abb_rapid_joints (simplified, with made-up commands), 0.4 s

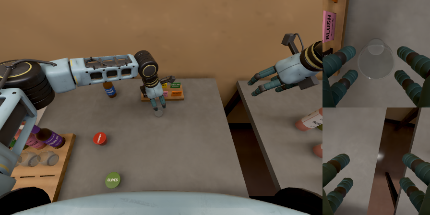R joints 110 88 -97 126 91 -85 117, 422 -332 1124, 29 6 -96, 20 -98 -1, 66, tips 19 -41 131, 19 41 131, -19 41 131, -19 -41 131. L joints 82 21 -98 85 85 -68 80, 494 14 938, 4 -16 -99, -96 -26 0, 51, tips 18 34 132, 19 -34 131, -19 -34 131, -19 34 131. Torso joints 777. Base. Head 0 57. Camera 123 -1 1463, 54 0 -84, 0 -100 0
T_ROB_R: MoveAbsJ [110.5,88.1,-96.5,126.2,91.2,-85.4,117.1], v10, fine, tool0;
T_ROB_R: g_MoveTo 65.9;
T_ROB_R: Set_thumb [18.8,-41.1,130.6];
T_ROB_R: Set_index [18.6,41.0,131.3];
T_ROB_R: Set_middle [-18.6,41.0,131.1];
T_ROB_R: Set_ring [-18.6,-41.2,130.9];
T_ROB_L: MoveAbsJ [81.6,21.2,-98.4,85.2,84.7,-68.5,80.1], v10, fine, tool0;
T_ROB_L: g_MoveTo 51.5;
T_ROB_L: Set_thumb [18.3,33.9,131.5];
T_ROB_L: Set_index [18.6,-33.7,131.1];
T_ROB_L: Set_middle [-18.6,-34.0,131.2];
T_ROB_L: Set_ring [-18.6,34.1,131.0];
Set_torso [776.5];
Set_base [0.0,0.0,0.0];
Set_head [0.1,57.3];

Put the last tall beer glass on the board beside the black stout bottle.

T_ROB_R: g_MoveTo 66.1;
T_ROB_R: Set_thumb [18.8,-41.3,130.6];
T_ROB_R: Set_index [18.6,41.2,131.3];
T_ROB_R: Set_middle [-18.6,41.3,131.1];
T_ROB_R: Set_ring [-18.6,-41.5,130.8];
T_ROB_L: MoveAbsJ [79.7,20.5,-99.0,83.6,83.5,-66.9,79.6], v50, fine, tool0;
T_ROB_L: g_MoveTo 35.5;
T_ROB_L: Set_thumb [18.3,24.5,131.5];
T_ROB_L: Set_index [18.6,-25.8,131.1];
T_ROB_L: Set_middle [-18.6,-26.1,131.2];
T_ROB_L: Set_ring [-18.6,26.3,131.1];
Set_base [0.0,0.1,0.0];
Set_head [0.2,57.2];
